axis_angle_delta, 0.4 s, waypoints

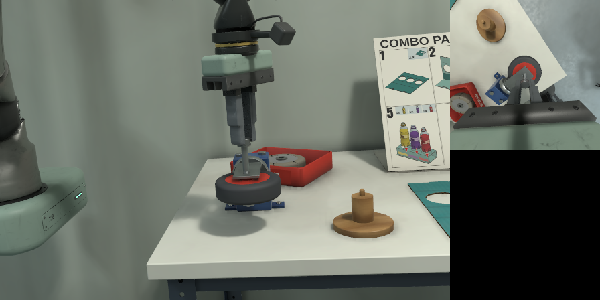R 531 -161 153, 0 0 -100, -56 -83 0, 16. Camera 599 -936 304, -12 97 -22, 99 11 -8

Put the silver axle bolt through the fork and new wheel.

position: 0.0 0.0 -0.9; rotation: -0.26 -0.94 -0.20 0.1; gripper: 0.0
